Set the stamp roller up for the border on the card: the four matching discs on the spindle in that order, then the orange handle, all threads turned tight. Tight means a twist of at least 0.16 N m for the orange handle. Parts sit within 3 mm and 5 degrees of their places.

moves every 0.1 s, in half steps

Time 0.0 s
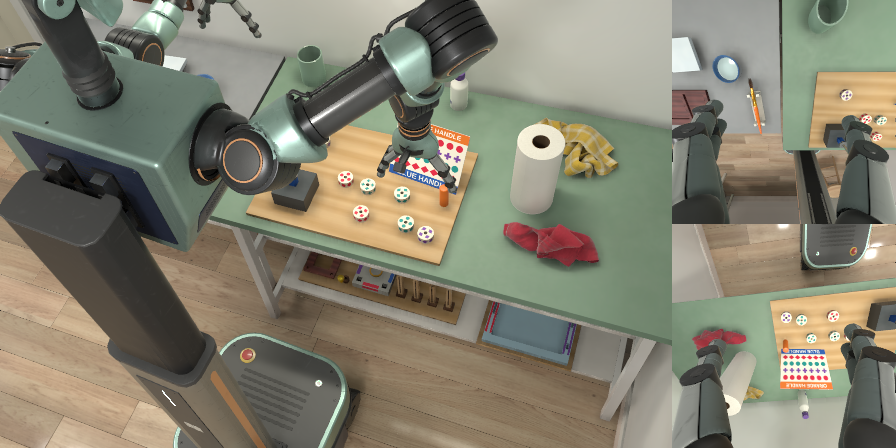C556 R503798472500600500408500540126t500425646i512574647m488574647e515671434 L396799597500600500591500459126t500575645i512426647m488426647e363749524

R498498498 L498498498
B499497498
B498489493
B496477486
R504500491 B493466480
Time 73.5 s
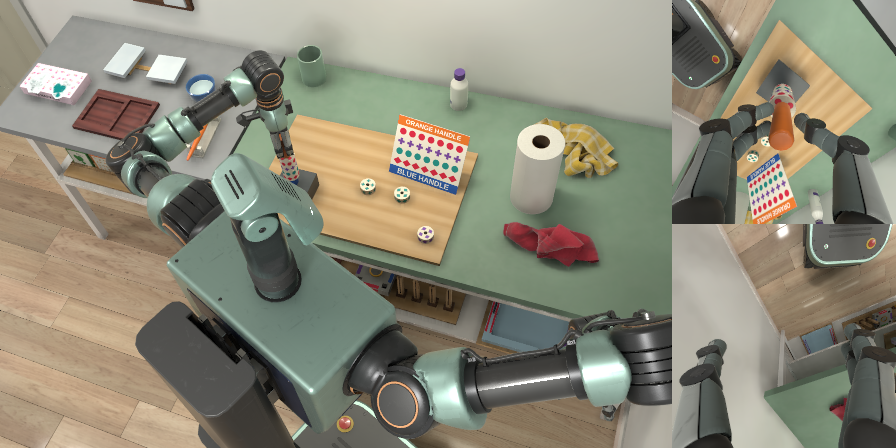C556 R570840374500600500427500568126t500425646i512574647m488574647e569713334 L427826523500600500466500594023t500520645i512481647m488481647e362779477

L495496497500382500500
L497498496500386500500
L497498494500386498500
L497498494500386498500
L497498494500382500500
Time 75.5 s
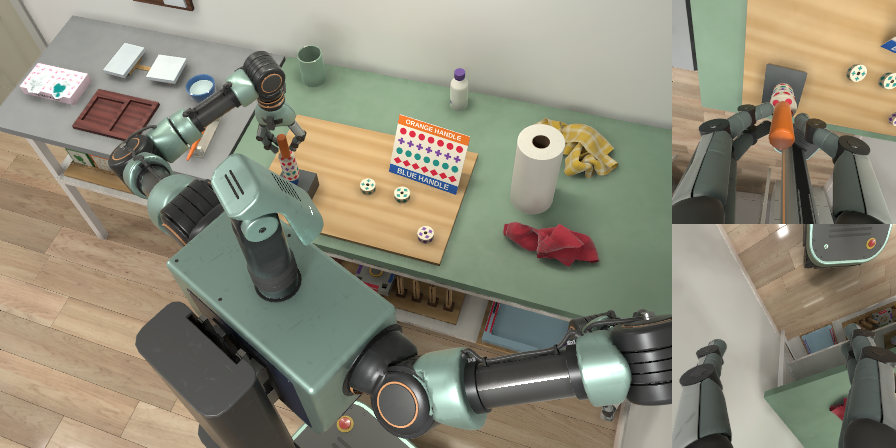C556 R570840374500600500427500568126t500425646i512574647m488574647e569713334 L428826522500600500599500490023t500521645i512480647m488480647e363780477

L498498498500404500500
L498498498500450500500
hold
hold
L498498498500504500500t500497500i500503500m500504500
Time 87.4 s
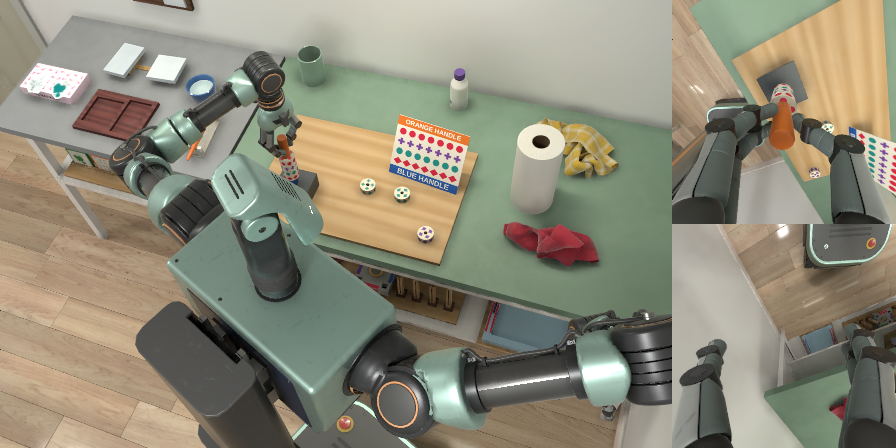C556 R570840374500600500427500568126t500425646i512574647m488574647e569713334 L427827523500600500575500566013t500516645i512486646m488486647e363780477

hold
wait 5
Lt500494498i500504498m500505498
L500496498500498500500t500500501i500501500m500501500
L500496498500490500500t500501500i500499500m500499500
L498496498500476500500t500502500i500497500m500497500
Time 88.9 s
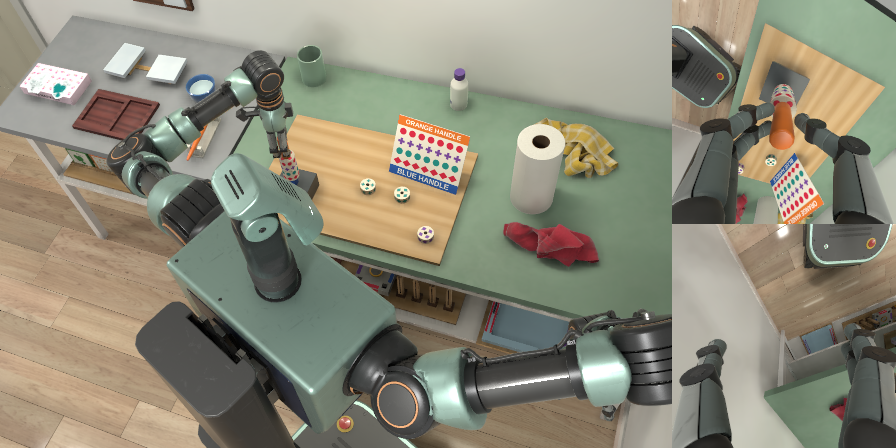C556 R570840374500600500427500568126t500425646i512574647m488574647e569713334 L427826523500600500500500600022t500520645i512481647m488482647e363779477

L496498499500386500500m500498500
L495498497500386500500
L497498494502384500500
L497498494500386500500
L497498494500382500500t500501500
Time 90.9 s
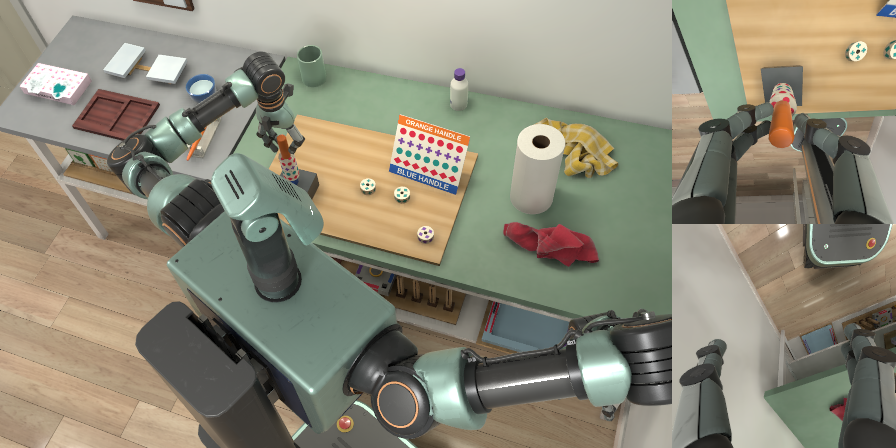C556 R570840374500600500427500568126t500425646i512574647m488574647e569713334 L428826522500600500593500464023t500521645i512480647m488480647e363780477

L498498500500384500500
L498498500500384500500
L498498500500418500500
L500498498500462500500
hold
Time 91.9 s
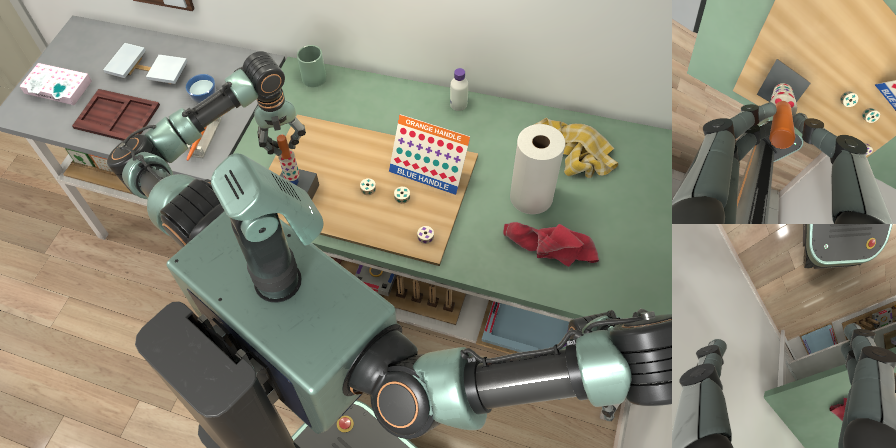C556 R570840374500600500427500568126t500425646i512574647m488574647e569713334 L427826522500600500600500508016t500518645i512484647m488485646e363780477

L499498494500608500500t500501500i500501500m500499500
L497498496500614500500t500494498i500505498m500504498
L497498496500616500500t500487495i500510496m500509496
L497498494500614500500t500482492i500513494m500513495
L497496494500614500500t500484493i500513495
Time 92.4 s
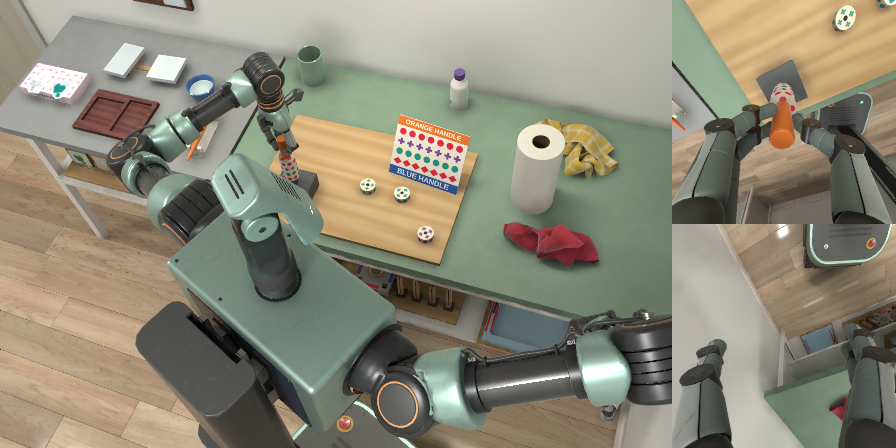C556 R570840374500600500427500568126t500425646i512574647m488574647e569713334 L427827522500600500557500418013t500515645i512485646m488486646e362779477

L495496497502614500500t500487494i500512495m500511496
L495496497502614500500t500489496i500509497m500508497
L495496497500614500500
L497496496500612500500
L496498499500614500500
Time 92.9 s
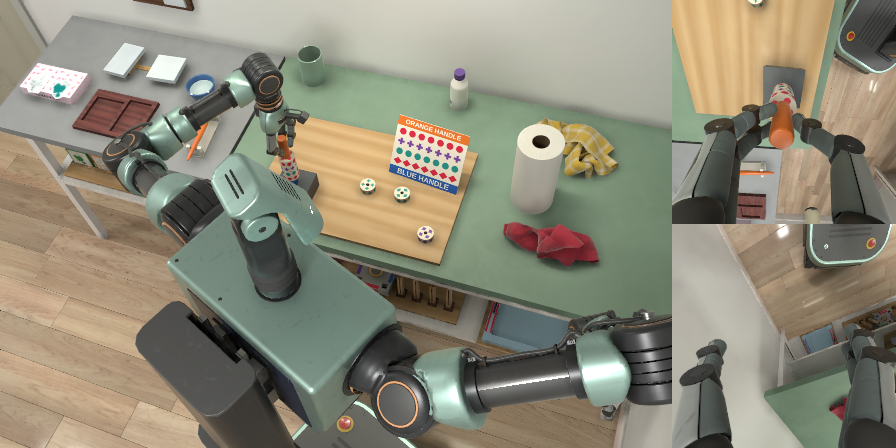C556 R570840374500600500427500568126t500425646i512574647m488574647e569713334 L427827522500600500458500409013t500516645i512485646m488486646e361777477

L496498499500614500500t500488495i500511496m500509497
L496496499500614500500t500487494i500513495m500510496
L496496499500616500500t500485493i500515494m500511496
L498498498500616500500i500516494
L499496496500616500500t500485493i500518493
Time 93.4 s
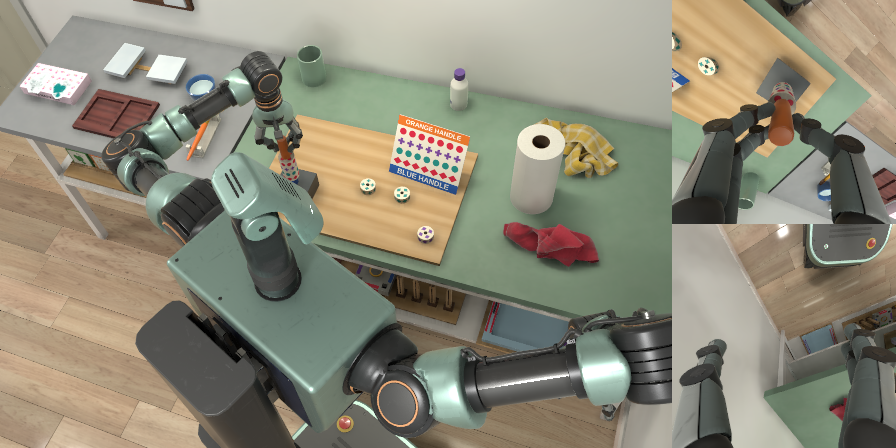C556 R570840374500600500427500568126t500425646i512574647m488574647e569713334 L426827523500600500400500491011t500514644i512483647m488491645e361777477

L499496496500616500500i500519493m500506498
L499496494500616502500
L499496494502616502500t500485494i500522492m500501500
L499496494500616500500i500524490m500498501
L497496494500616500500
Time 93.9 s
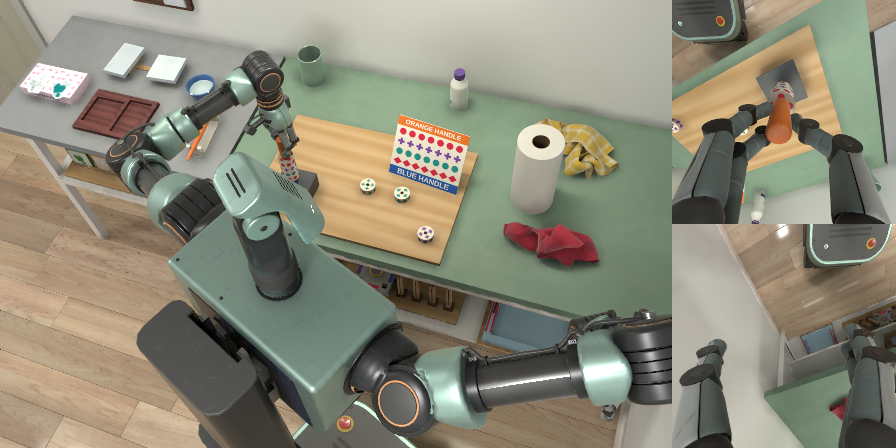C556 R570840374500600500427500568126t500425646i512574647m488574647e569713334 L427827523500600500443500582006t500512644i512480648m488498643e362778477

L497498494500614500500m500495502
L497498494500614502500i500523491m500493503
L497496494500618502500t500488495i500522492m500490504
L497498494502616500500t500489495i500520492m500488504
L495498497502616500500t500490496m500488505
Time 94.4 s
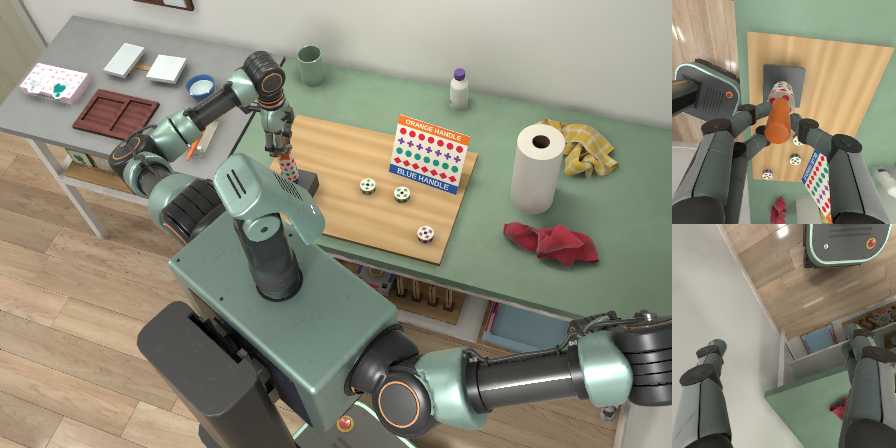C556 R570841374500600500427500568126t500425646i512574647m488574647e569713334 L428827523500600500532500595006t500512644i512480648m488498643e363780477

L495498497500610500500t500491496i500521492
L494498499500568502500i500523491
L494500501502526502500i500525490m500492503
Li500523491
Lt500492497i500521492m500492503
Lt500494498i500516495m500493503
Lt500498499i500506499m500498501
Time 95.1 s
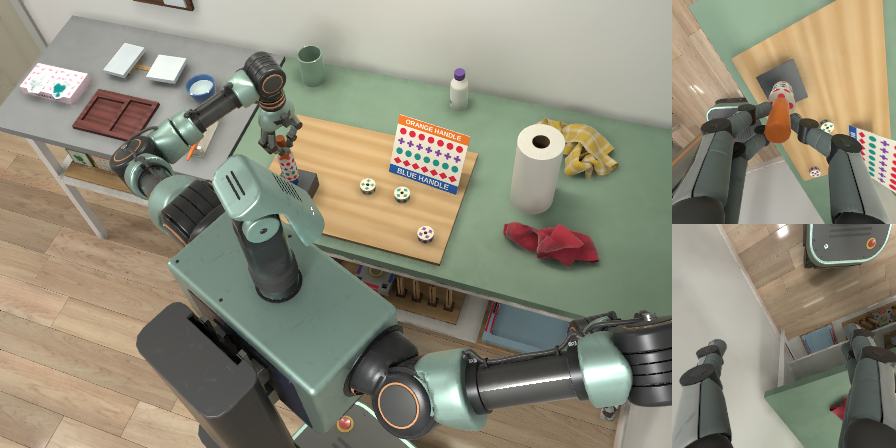C556 R570841373500600500427500568126t500425646i512574647m488574647e569713334 L428827522500600500575500566007t500512644i512479648m488496644e364781477

Lt500501500i500499500m500499500
Lt500502500i500498500m500497500
L492500502500500500500t500503500i500497500m500495501
Lt500504500i500496500m500493501
Lt500513501i500491499m500476503
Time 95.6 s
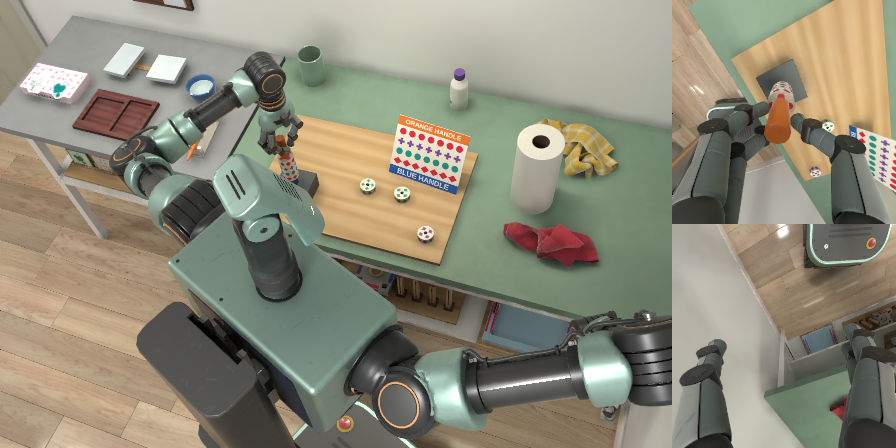C556 R570841374500600500427500568126t500425646i512574647m488574647e569713334 L428827522500600500575500566014t500517644i512475648m488496642e363781477

Lt500516501i500490498m500466503
Li500494499m500463503
L494498499i500498499m500474501
Lt500503500m500496501
Lm500506501
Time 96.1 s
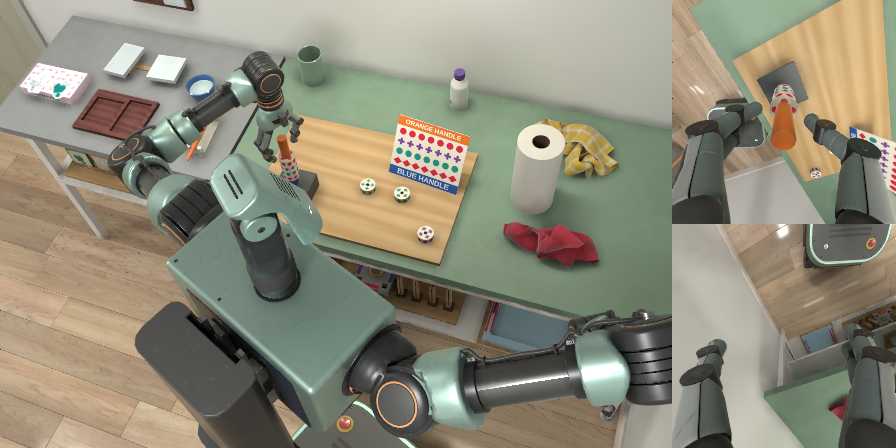C556 R570840374500600500427500568126t500425646i512574647m488574647e569713334 L427827523500600500575500566050t500531645i512468647m488460646e363780477

hold
Lm500505500
hold
hold
L498494498
L500482498
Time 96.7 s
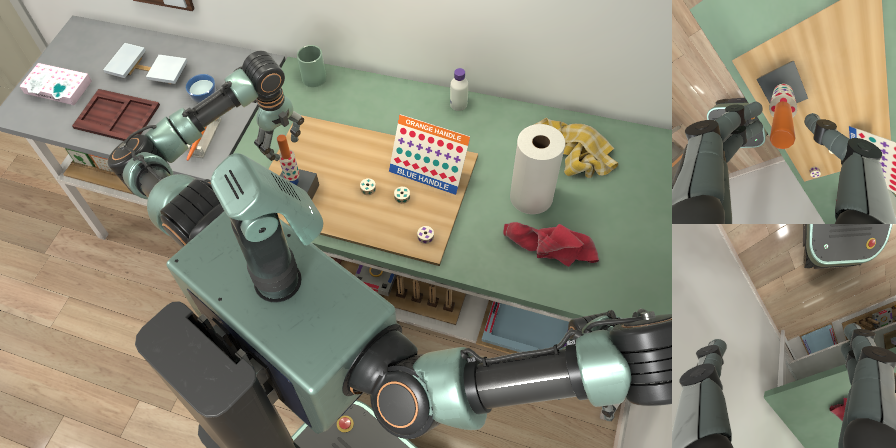C556 R570840374500600500427500568126t500425646i512574647m488574647e569713334 L427826523500600500575500566046t500532645i512469647m488468646e363780477

L499468496
L497450496500496500500
L495434495500490500500
L497430496500488500500
L500436498500490500500
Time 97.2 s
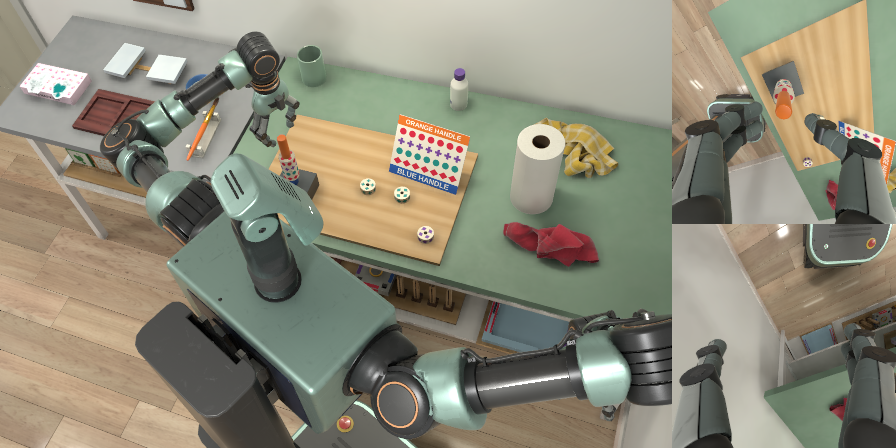C556 R570840374500600500427500568126t500425646i512574647m488574647e569713334 L427811522500600500570500571046t500532645i512468647m488468646e362772480

L500450500500492500500
L498466498500494500500
L497482496
hold
hold
hold
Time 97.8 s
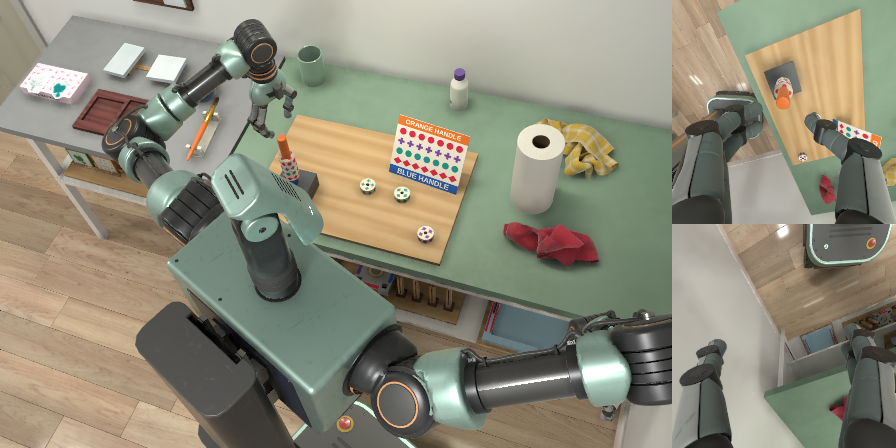C556 R570840374500600500427500568126t500425646i512574647m488574647e569713334 L427805522500600500568500573046t500532645i512468647m488468646e363770481

hold
hold
L498500498
hold
hold
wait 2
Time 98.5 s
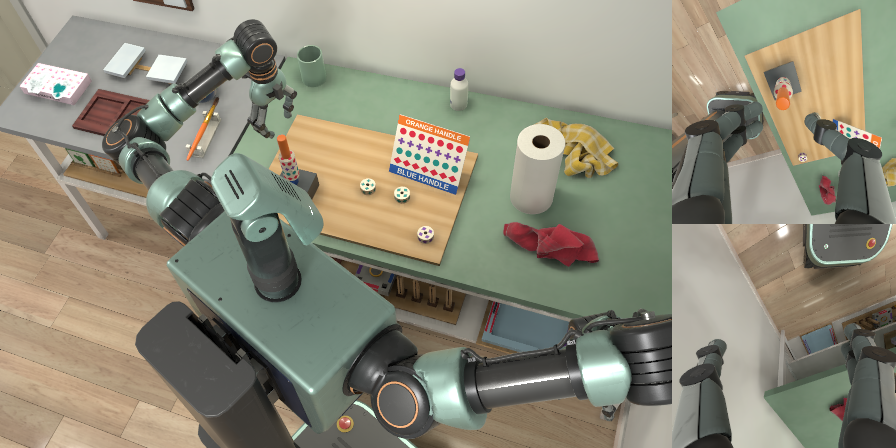C556 R570840374500600500427500568126t500425646i512574647m488574647e569713334 L427806523500600500568500573046t500532645i512468647m488468646e363770481

hold
hold
hold
hold
hold
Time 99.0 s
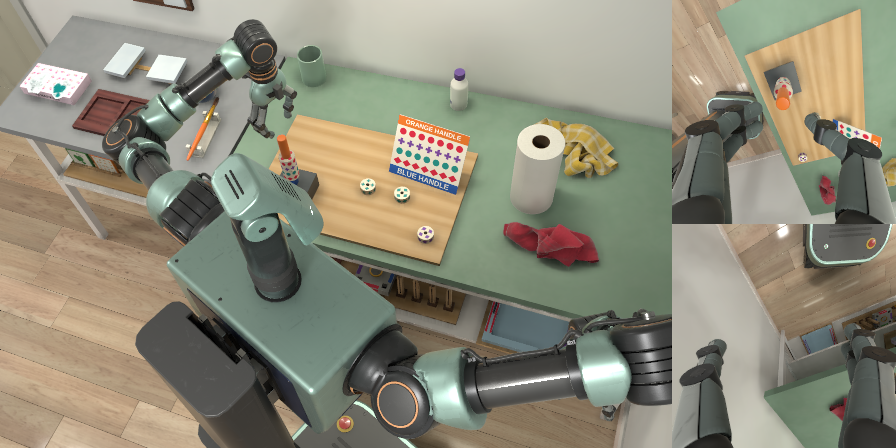C556 R570840374500600500427500568126t500425646i512574647m488574647e569713334 L427806523500600500568500573046t500532645i512468647m488468646e363770481

done
